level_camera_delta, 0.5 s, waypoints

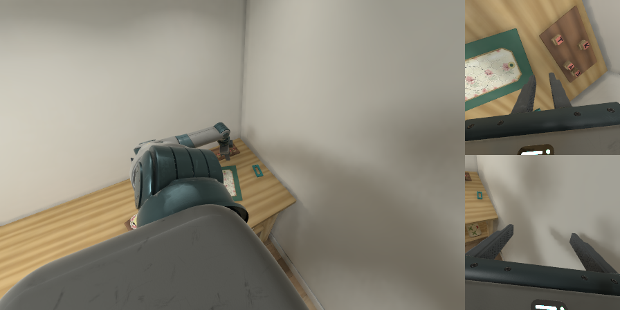R 492 208 -16, 31 57 76, 94 -31 -15, 128. L -29 759 724, 11 96 26, 0 -26 96, 30. Base. Head 66 46. Camera 849, 0 72 69, 100 0 0

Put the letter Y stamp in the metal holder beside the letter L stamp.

R500500500500500500500 L510518600485437457500 B500500500 E499500
